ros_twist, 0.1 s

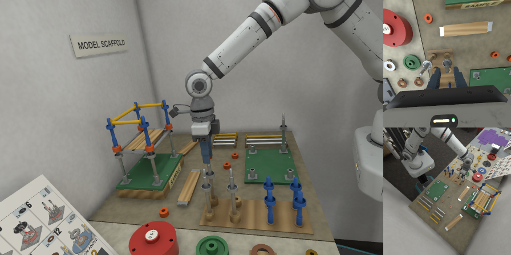R 567 320 985, 0 0 -100, 26 -96 0, 32. Base. Camera 263 864 1317, 50 -79 -35, -86 -49 -14

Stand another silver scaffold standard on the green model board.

twist: {linear: {x: -0.006, y: -0.002, z: -0.117}, angular: {x: 0.00, y: 0.00, z: 0.00}}
gripper: {position: 0.032}
cmd_vel: {linear: {x: 0.000, y: 0.000}, angular: {z: 0.00}}
